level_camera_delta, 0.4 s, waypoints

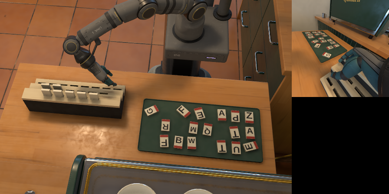R -143 1196 791, 50 84 19, 37 -1 -93, 24, tips 13 13 105, 13 65 106, 6 36 62. Base. Camera 1334, -1 86 51, 100 1 0

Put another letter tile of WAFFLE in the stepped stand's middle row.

R580504482482437523501t499500500i500501500m500501500 B500500500
